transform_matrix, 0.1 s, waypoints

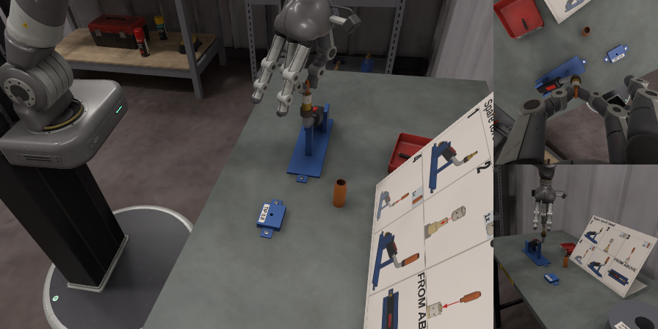R 664 26 240, 0 0 -100, -64 -77 0, 4, tips 0 -15 175, 30 95 177, 0 13 177, -30 107 171. Camera 708 -630 629, -21 71 -68, 98 19 -9
matrix: 0.767 -0.642 0.000 0.664 -0.642 -0.767 -0.003 0.026 0.002 0.002 -1.000 0.240; gripper: 0.004; thumb: 0.000 -0.015 0.175; index: 0.030 0.095 0.177; middle: 0.000 0.013 0.177; ring: -0.030 0.107 0.171

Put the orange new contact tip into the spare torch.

matrix: 0.874 -0.487 0.000 0.664 -0.487 -0.874 -0.003 0.026 0.002 0.003 -1.000 0.239; gripper: 0.008; thumb: 0.000 -0.017 0.175; middle: 0.000 0.015 0.177; ring: -0.030 0.108 0.171
